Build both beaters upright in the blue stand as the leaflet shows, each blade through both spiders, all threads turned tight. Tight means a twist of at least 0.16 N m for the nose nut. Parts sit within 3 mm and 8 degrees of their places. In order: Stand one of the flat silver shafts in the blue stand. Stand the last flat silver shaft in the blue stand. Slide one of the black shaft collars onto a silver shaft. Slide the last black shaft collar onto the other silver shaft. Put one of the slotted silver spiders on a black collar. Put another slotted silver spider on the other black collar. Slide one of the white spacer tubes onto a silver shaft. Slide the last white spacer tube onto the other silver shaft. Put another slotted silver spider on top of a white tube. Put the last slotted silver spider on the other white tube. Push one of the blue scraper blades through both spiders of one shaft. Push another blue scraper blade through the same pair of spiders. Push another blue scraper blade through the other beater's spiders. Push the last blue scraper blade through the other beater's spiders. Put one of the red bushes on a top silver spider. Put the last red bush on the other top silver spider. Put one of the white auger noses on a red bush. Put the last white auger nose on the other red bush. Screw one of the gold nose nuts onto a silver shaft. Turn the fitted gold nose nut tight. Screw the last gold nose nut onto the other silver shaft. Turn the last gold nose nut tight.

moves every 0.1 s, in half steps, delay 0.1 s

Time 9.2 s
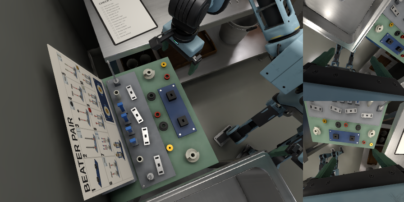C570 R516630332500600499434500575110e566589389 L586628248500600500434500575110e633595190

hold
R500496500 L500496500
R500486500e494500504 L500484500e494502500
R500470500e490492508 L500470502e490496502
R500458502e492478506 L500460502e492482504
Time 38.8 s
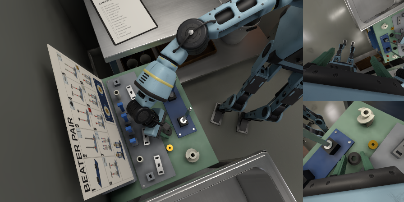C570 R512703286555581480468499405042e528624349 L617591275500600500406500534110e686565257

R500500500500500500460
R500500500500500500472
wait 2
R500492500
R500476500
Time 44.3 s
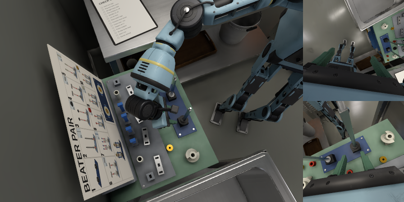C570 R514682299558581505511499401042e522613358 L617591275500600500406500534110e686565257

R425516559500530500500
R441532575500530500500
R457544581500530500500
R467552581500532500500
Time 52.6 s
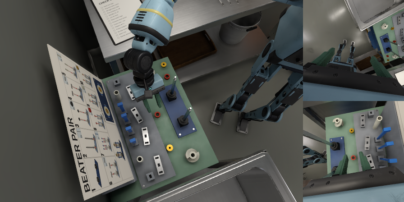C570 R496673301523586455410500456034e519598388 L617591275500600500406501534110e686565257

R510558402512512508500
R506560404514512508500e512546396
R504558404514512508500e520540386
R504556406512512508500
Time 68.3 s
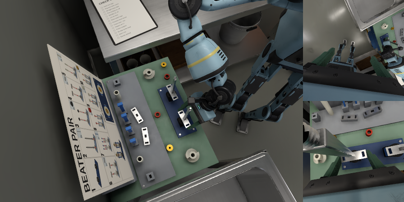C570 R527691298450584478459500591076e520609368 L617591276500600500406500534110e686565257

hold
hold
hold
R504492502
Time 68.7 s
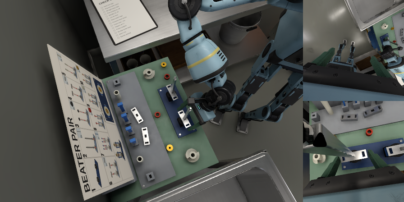C570 R527692298450584478459500591086e520609368 L617591275500600500406500534110e686565257

R512478506
R524458508
R540434505500498498500
R548424491502498498460
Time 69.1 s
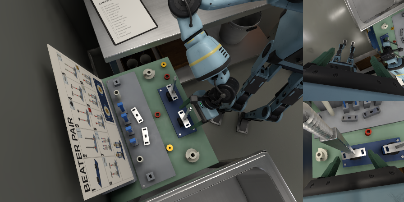C570 R530687299450584478459500591086e519608369 L617591275500600500406500534110e686565257

R547430469502498498460
R531446443502496498460
R507464426502496498500e505492442
R477482420502496498500
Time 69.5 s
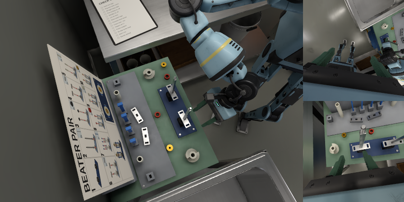C570 R539672293452585477457500590049e519606364 L617591275500600500406501534110e686565257

R449494421500496498500
R427504429500496496500
R413510437
R407514446500496498500
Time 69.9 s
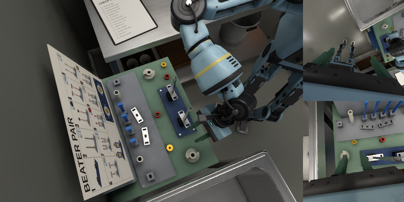C570 R529670276455586477454500589037e520605356 L617591275500600500406501534110e686565257

R403520452500496498500e504498484
R401526460500496498500e504500482
R399530466500494498500e506506480
R402534474502494498500
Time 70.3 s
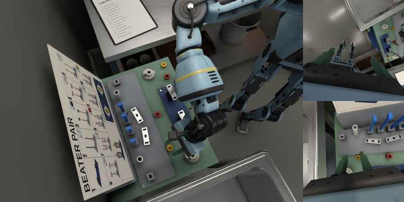C570 R508674266457587476452501588037e521605352 L617591275500600500406500534110e686565257

R404534476502494498500
R420532481
R444522487500496500500
R468512493
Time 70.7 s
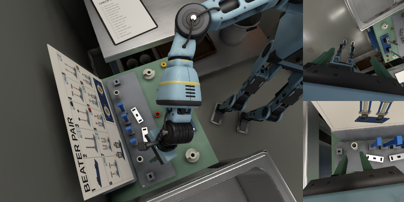C570 R489681260460588476449500586037e524608345 L617591275500600500406501534110e686565257

hold
R498502500500500500500
hold
hold
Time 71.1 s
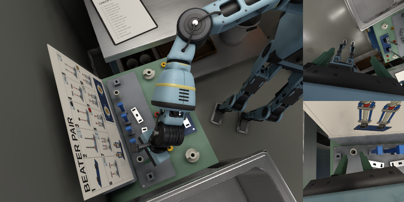C570 R484683259460588475448501585037e524609344 L617591275500600500406500534110e686565257

R494512498
R488526494
R486534492
R486534490
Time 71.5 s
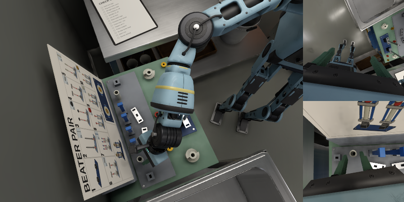C570 R483686259460588475448501586037e526611342 L617591275500600500406500534110e686565257

R486528492
R492520494
R496510498
hold
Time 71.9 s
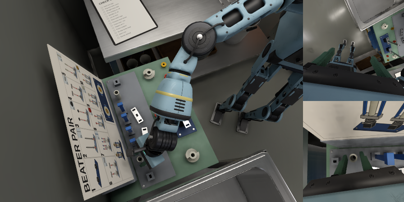C570 R481692257460588475448501586037e528614337 L617591275500600500406501534110e686565257

hold
R500500500498500500463
hold
hold
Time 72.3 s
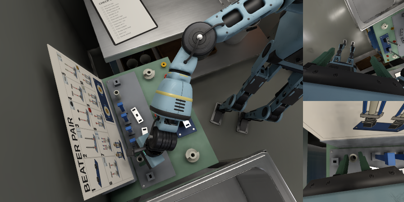C570 R480692257460588475448501586024e529615337 L617591275500600500406500534110e686565257

hold
R500496500
R500482500
R500462500
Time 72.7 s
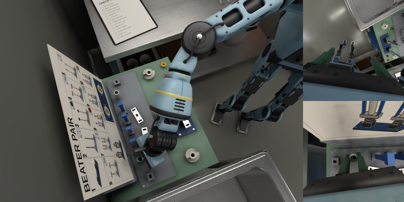C570 R480691257460588475448501586022e528615338 L617591275500600500406500534110e686565257

R506434506e480460522
R514412512e473450534
R526402524e471448551
R539408535502500500500
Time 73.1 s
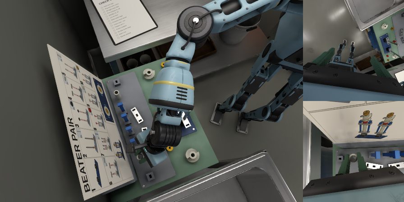C570 R483676259460588474448501585022e524607343 L617591275500600500406500534110e687565257

R545406541
R551412547
R555416549
R559418551
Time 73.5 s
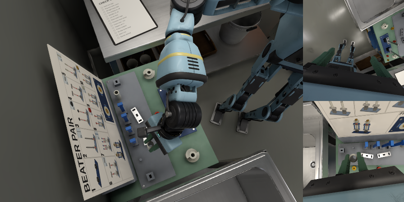C570 R493656268460588474448501585022e519598357 L617591275500600500406500534110e687565257

R561424555
R565430559
R571442563
R575458567
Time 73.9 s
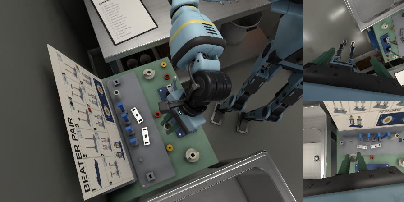C570 R507640280460588474448501585022e518593369 L617591275500600500406500534110e687565257

R577480571
R573498569
R557508553
R539510533
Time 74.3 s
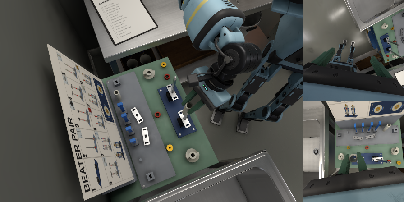C570 R523637295459588474448501585022e518592380 L617591275500600500406500534110e687565257

R518508516
hold
hold
hold
